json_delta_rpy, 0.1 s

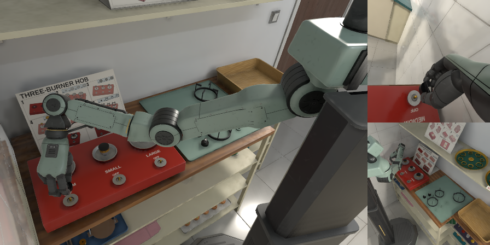R 179 669 172, -3 1 -100, -98 22 4, 26, tips 19 33 148, 31 79 150, 8 78 149, -14 52 68. Base. Camera -385 467 909, 72 -23 -65, -22 -97 9

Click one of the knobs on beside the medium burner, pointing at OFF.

{"arm": {"position": {"x": 0.9, "y": -0.2, "z": -5.6}, "grip": 0.10}}
